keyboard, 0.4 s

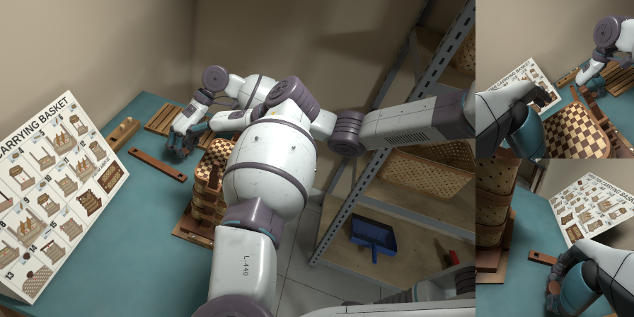R -59 755 796, 0 100 0, -75 0 -66, 22, tips 21 37 153, 34 80 154, 9 79 154. L 50 570 595, -4 100 1, 94 5 -34, 119, tips 22 29 143, 30 -142 146, 6 -143 148. Base. Camera 795, 10 69 71, 99 -15 0

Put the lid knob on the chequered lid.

R> a1 r66 s24 q4 x15 L> a12 r33 s20 i2 e4 l2 thumb 0 -3 2
